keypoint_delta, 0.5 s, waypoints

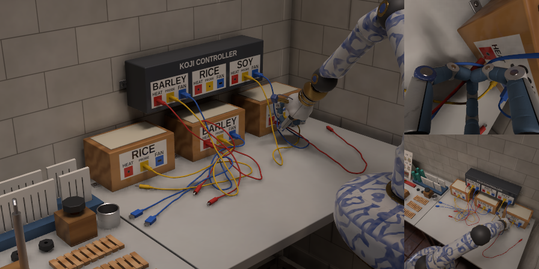R 247 702 1771, -39 75 53, 47 -33 82, 1, tips 0 -9 133, 5 3 131, -8 6 133. Base. Camera 1548, -1 38 92, 100 1 0

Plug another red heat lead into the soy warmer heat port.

R494501507501497506497500499t500509494i491495493m512492490 B500500500
